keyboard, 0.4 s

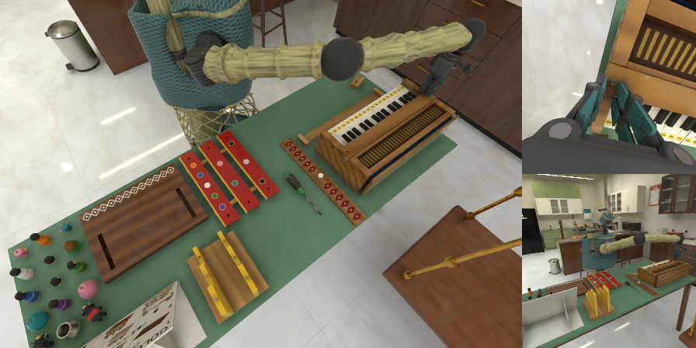R 673 735 806, 0 100 0, -81 0 -59, 20. Base. Camera 890, -1 87 49, 100 1 0

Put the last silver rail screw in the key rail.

> a3 r31 w3
